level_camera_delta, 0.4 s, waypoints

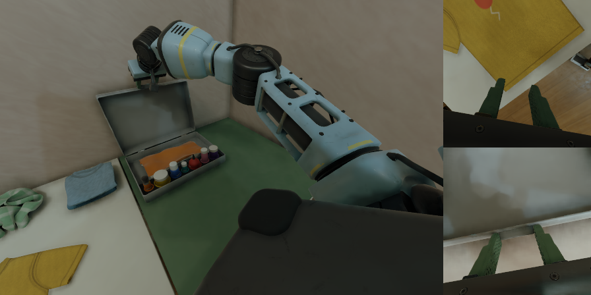R -291 181 651, -47 65 60, -78 1 -62, 50. L -412 321 -152, -17 98 13, 94 20 -28, 37. Base. Head -53 37. Camera 1267, 0 60 80, 100 0 0

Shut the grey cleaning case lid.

R527498464505499504490 L500500500 E500500
